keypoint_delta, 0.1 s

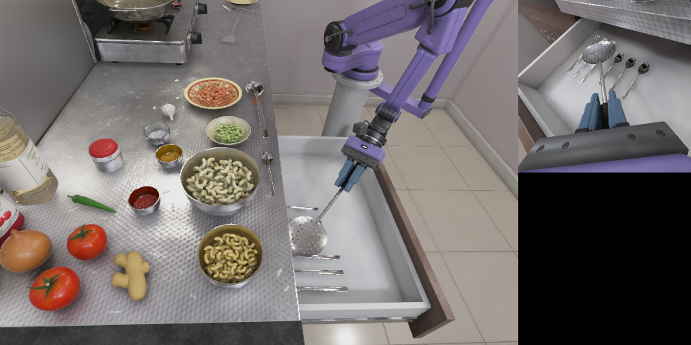R 257 557 486, -46 67 -58, -74 7 67, 17. Camera 669, 5 73 68, 100 -6 0

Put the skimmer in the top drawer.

R495518517457496529487492511
